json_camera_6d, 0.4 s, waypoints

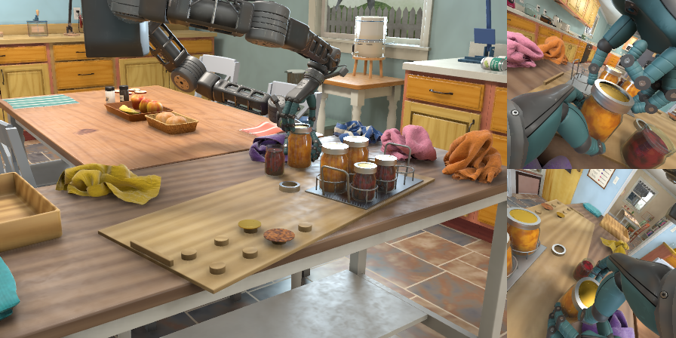R 140 -130 1623, 0 96 29, -80 17 -57, 62, tips 15 8 124, 24 85 125, 6 86 125, -10 44 56. L 140 -51 1652, -22 76 -61, -97 -8 25, 67, tips 15 -7 124, 21 -88 126, 4 -89 125, -12 -85 122. Base. Camera 496, 1 -95 -30
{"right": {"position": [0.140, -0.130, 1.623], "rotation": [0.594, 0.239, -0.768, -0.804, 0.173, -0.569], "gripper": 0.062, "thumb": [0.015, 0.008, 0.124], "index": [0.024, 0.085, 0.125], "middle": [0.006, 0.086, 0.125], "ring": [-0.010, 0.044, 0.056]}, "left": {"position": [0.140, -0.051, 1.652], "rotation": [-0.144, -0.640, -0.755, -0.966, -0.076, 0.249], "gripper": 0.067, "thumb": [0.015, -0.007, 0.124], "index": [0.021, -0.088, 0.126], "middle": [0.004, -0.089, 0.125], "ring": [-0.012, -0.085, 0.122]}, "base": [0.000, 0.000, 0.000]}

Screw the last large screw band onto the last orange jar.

{"right": {"position": [0.137, -0.127, 1.624], "rotation": [-0.210, 0.284, -0.935, -0.978, -0.066, 0.200], "gripper": 0.047, "thumb": [0.016, 0.027, 0.122], "index": [0.023, 0.076, 0.125], "middle": [0.006, 0.077, 0.124], "ring": [-0.010, 0.044, 0.056]}, "left": {"position": [0.140, -0.051, 1.652], "rotation": [-0.142, -0.640, -0.755, -0.966, -0.078, 0.247], "gripper": 0.051, "thumb": [0.016, -0.042, 0.118], "index": [0.020, -0.069, 0.124], "middle": [0.004, -0.077, 0.124], "ring": [-0.012, -0.080, 0.122]}, "base": [0.000, 0.000, 0.000]}
